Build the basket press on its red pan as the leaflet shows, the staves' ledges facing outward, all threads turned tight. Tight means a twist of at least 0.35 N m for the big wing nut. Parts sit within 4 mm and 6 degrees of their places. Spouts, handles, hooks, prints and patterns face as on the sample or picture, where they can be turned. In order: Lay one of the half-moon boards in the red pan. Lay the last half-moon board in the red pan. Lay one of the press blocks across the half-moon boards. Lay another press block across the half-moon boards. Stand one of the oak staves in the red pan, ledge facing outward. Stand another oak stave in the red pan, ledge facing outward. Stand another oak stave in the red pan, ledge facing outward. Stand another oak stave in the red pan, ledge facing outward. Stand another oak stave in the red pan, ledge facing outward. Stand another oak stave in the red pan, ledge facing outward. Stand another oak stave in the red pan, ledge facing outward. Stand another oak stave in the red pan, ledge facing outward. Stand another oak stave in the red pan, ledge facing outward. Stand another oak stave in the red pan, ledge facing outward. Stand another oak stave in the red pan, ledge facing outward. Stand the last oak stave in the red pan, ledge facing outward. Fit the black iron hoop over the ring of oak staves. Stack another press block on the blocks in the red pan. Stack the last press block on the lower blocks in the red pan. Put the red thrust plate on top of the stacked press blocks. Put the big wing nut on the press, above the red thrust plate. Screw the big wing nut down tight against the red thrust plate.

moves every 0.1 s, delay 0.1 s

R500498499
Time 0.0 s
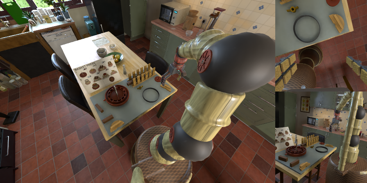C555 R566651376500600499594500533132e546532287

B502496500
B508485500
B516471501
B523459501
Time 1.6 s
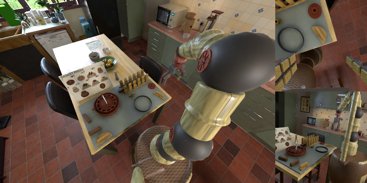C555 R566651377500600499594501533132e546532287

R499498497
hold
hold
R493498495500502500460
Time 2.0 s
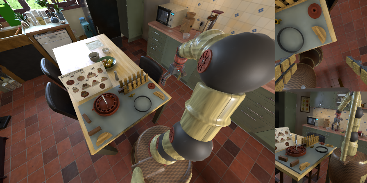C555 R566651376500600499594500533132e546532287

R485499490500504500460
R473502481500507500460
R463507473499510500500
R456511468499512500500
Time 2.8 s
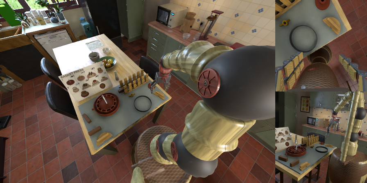C555 R537659357501600497600499506092e540530273

R454516469498513502460
R454516468498513502460
R455516468499512502460
R455516468499512502467
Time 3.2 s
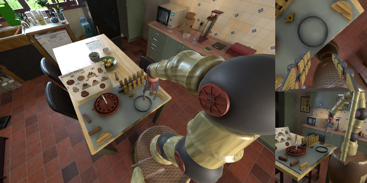C555 R518666344501600496599499488055e539530269

R454516468499513502500
R454516468498513502500
R454515469498513502500
R455516469498513502500
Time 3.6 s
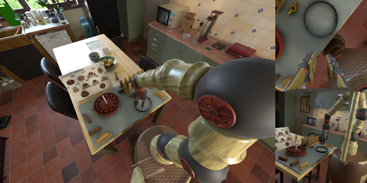C555 R499673332500600495595499470031e537531269

R455516468498512502500
R455516468498512503500
R454515469498513503500
R455516469498513502500
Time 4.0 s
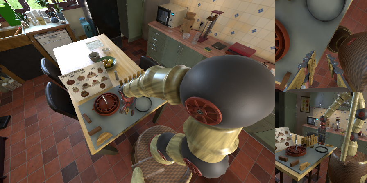C555 R480680319498600494589499454031e531533273

R455516469498513502500
R455516468499513502500
R454516468499513503500
R455517468498512503500
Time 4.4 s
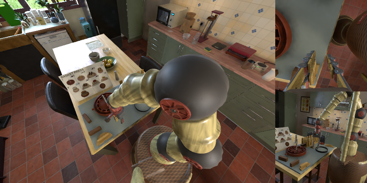C555 R462687306496600494578499438031e519535276

R455517469498512503500
R456518470498513502500
R457519471498512502500
R462520474498510502500
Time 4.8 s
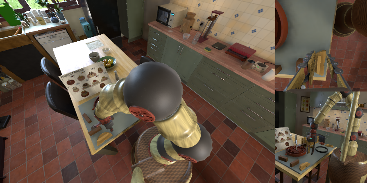C555 R444695293494600493567499425031e504540277

R470520478499509502500
R482517487499506502500
R493513494
R498507499
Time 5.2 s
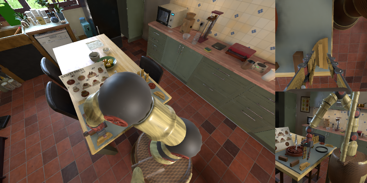C555 R435703288492599493560499420031e495545277

hold
hold
hold
hold
hold
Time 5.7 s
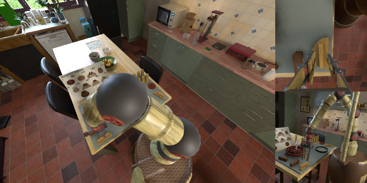C555 R435704287492599493560499420031e494546277

R502498499
R503497499
hold
hold
hold
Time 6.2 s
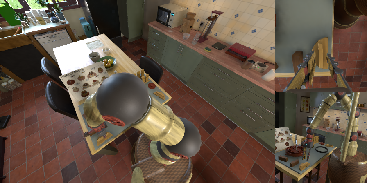C555 R435704287492599493560499420031e494545277

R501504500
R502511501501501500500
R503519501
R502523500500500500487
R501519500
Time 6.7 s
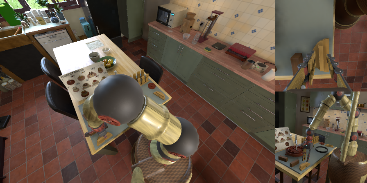C555 R435710288492599493559499419031e489550278

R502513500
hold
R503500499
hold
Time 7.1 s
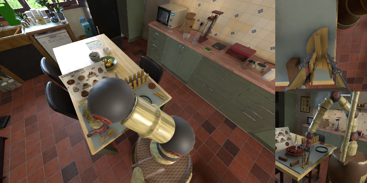C555 R436715288492599493560499420020e487552279

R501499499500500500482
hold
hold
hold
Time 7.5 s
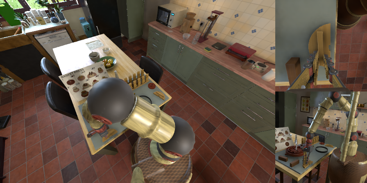C555 R435715288492599493560499420014e486552279

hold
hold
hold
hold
